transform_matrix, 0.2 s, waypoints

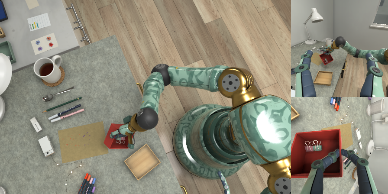R 504 -168 136, 71 -1 -70, 67 -26 69, 0, tips 0 -3 96, 0 5 96. L 314 70 339, 31 -95 -7, -95 -31 0, 83, tips 0 50 96, 0 -49 97. Camera 431 -58 1047, -9 -21 -97, -92 39 0
right matrix: 0.194 0.674 0.713 0.504 0.965 -0.263 -0.014 -0.168 0.178 0.691 -0.701 0.136; gripper: 0.000; thumb: 0.000 -0.003 0.096; index: 0.000 0.005 0.096
left matrix: 0.026 -0.951 0.309 0.314 -0.066 -0.310 -0.948 0.070 0.997 0.004 -0.071 0.339; gripper: 0.083; thumb: 0.000 0.050 0.096; index: 0.000 -0.049 0.097

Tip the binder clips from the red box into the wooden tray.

right matrix: 0.131 0.687 0.715 0.504 0.983 -0.184 -0.004 -0.154 0.128 0.704 -0.699 0.138; thumb: 0.000 0.018 0.081; index: 0.000 -0.022 0.074
